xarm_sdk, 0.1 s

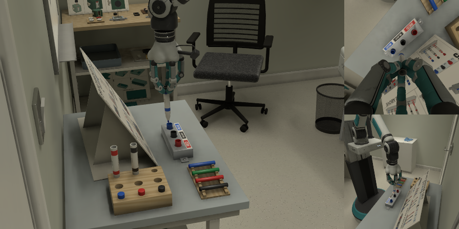R 656 -126 195, 0 1 -100, 97 23 0, 13, tips 0 -12 147, 13 -5 147, 9 13 148, -9 12 148, -13 -4 146. Base. Camera 490 1110 714, 11 -89 -44, -99 -11 -3
arm.set_servo_cartesian([656.0, -126.0, 194.5, -179.9, -0.5, 103.3])
arm.set_gripper_position(70)
arm.move_thumb(0.0, -12.0, 147.4)
arm.move_index(13.4, -4.7, 147.3)
arm.move_middle(9.4, 13.2, 147.9)
arm.move_ring(-9.5, 12.1, 147.7)
arm.move_little(-12.6, -3.6, 145.9)
base.move(0.0, 0.0, 0.0)

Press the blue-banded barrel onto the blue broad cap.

arm.set_servo_cartesian([655.1, -155.0, 185.2, -179.9, -0.2, 103.3])
arm.set_gripper_position(0)
arm.move_thumb(0.0, -1.8, 142.0)
arm.move_index(-0.6, 2.2, 139.3)
arm.move_middle(0.2, -0.6, 138.9)
arm.move_ring(2.5, 1.0, 138.7)
arm.move_little(-2.6, 0.0, 140.0)
